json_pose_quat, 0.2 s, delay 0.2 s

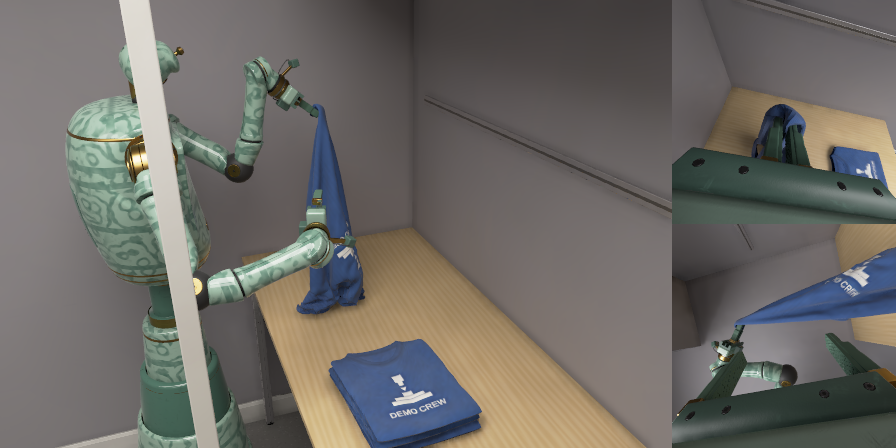R 427 -220 428, 33 94 0, -1 0 -100, 110. L 513 100 621, 77 -1 -64, -1 -100 1, 6. Base. Camera 47 -1685 1072, 25 88 -41, 95 -30 -4
{"right": {"position": [0.427, -0.220, 0.428], "rotation": [0.698, -0.696, 0.121, -0.117], "gripper": 0.110}, "left": {"position": [0.513, 0.100, 0.621], "rotation": [0.004, 0.906, -0.001, 0.424], "gripper": 0.006}, "base": [0.000, 0.000, 0.000]}

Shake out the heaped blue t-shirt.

{"left": {"position": [0.517, 0.101, 0.717], "rotation": [0.002, 0.870, -0.001, 0.493], "gripper": 0.007}, "base": [0.000, 0.000, -0.001]}
